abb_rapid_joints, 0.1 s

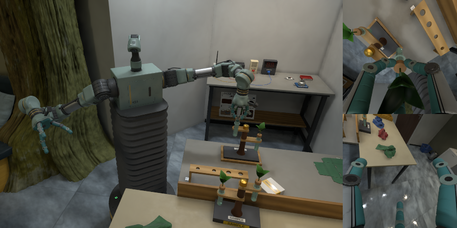R joints -38 46 83 122 -101 94 -141, 287 -505 355, 83 34 -45, 34 -94 -6, 142, tips 0 -82 147, 71 41 147, -71 41 147. L joints 117 67 -105 94 -121 121 -60, 460 442 340, 2 0 -100, 71 -70 2, 21, tips 0 18 146, 16 -8 146, -17 -10 145. Torso joints 452. Base. Camera 1378 -423 1058, -78 38 -50, 43 90 2
T_ROB_R: MoveAbsJ [-38.2,46.1,82.6,122.4,-100.7,94.2,-140.8], vmax, fine, tool0;
T_ROB_R: g_MoveTo 142.1;
T_ROB_R: Set_thumb [0.0,-81.8,146.7];
T_ROB_R: Set_index [70.7,40.8,146.7];
T_ROB_R: Set_middle [-70.7,40.8,146.7];
T_ROB_L: MoveAbsJ [116.7,66.9,-104.5,94.4,-121.0,121.3,-59.6], vmax, fine, tool0;
T_ROB_L: g_MoveTo 21.2;
T_ROB_L: Set_thumb [0.0,18.5,146.1];
T_ROB_L: Set_index [15.8,-8.3,146.2];
T_ROB_L: Set_middle [-16.7,-10.2,145.5];
Set_torso [452.0];
Set_base [0.0,0.0,0.0];

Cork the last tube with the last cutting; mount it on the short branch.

T_ROB_L: MoveAbsJ [122.0,71.4,-107.8,96.1,-122.5,124.7,-76.6], vmax, fine, tool0;
T_ROB_L: g_MoveTo 5.9;
T_ROB_L: Set_thumb [0.0,4.2,139.7];
T_ROB_L: Set_index [-3.8,3.4,134.8];
T_ROB_L: Set_middle [1.5,-0.2,135.7];
